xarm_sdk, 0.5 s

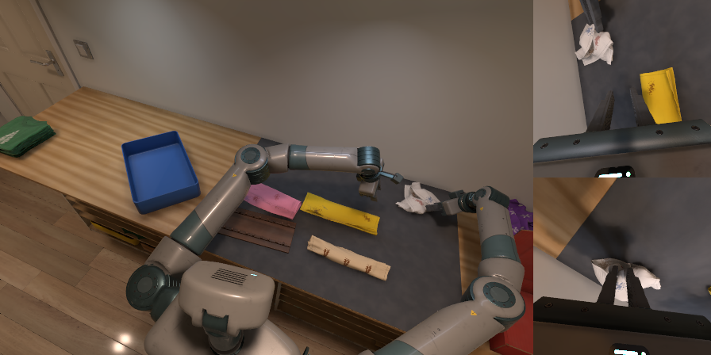R 869 -393 940, 42 32 -85, -72 69 -9, 19. L 743 -175 1022, 42 -27 -87, -91 -10 -41, 35. Base. Camera -41 -122 1820, 60 30 -74, 49 -87 3
right.set_servo_cartesian([868.6, -393.4, 940.0, -173.6, 31.6, -130.4])
right.set_gripper_position(124)
left.set_servo_cartesian([742.6, -175.1, 1022.5, -154.6, -16.5, -91.3])
left.set_gripper_position(230)
base.move(0.0, 0.0, 0.0)

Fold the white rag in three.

right.set_servo_cartesian([867.9, -394.6, 939.8, -173.8, 31.6, -130.5])
right.set_gripper_position(65)
left.set_servo_cartesian([742.6, -175.1, 1022.4, -154.6, -16.5, -91.3])
